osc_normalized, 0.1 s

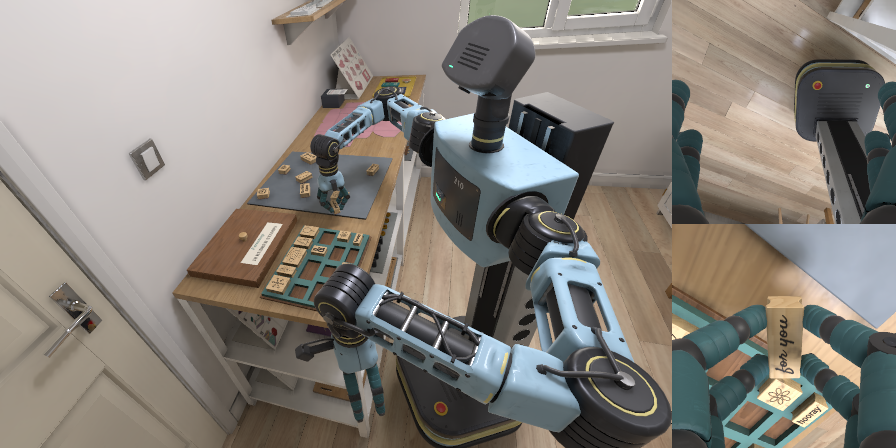R 347 -354 83, -1 -1 -100, -100 -8 1, 17, tips 19 -16 131, 19 17 131, -19 17 131, -19 -16 131. L 431 286 181, 0 0 -100, 0 -100 0, 112, tips 19 66 131, 19 -66 131, -19 -66 131, -19 66 131. Base. Camera 464 582 777, -9 -77 -64, -97 22 -12

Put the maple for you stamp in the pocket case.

[0.028, 0.146, -0.001, 0.000, 0.000, -0.071, 0.97, 0.000, 0.000, 0.000, 0.000, 0.000, 0.000, 0.000, 0.000, 0.000, 0.000, 0.000, 0.000, 0.000, 0.000, 0.000, 0.000, 0.000, 0.000, -1.00, 0.000, 0.000, 0.000, 0.000, 0.000, 0.000, 0.000, 0.000, 0.000, 0.000, 0.000, 0.000, 0.000, 0.000, 0.000]
